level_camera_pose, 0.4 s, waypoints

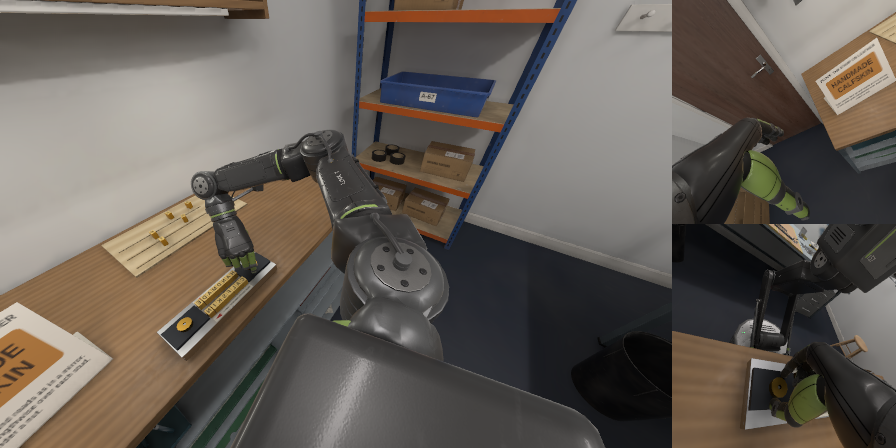R -234 490 381, -1 100 0, 53 1 -85, 21, tips 15 22 124, 15 72 125, 6 43 74, -10 40 66, -21 39 59. L -429 194 -302, 0 100 0, 94 0 -34, 96, tips 15 12 123, 21 -106 124, 4 -106 125, -13 -107 122, -28 -104 102. Base. Head -70 42. Camera 537, 0 67 74, 100 0 0
R442622345499600500553501415021t500500500i500500500m500500500r500500500l500500500 L393548175500600500594500466096t500500500i500500500m500500500r500500500l500500500 B500500500 E500500

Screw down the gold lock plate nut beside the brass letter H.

R442623345498600501598502483021i500499500 L393548174500600500594500466096
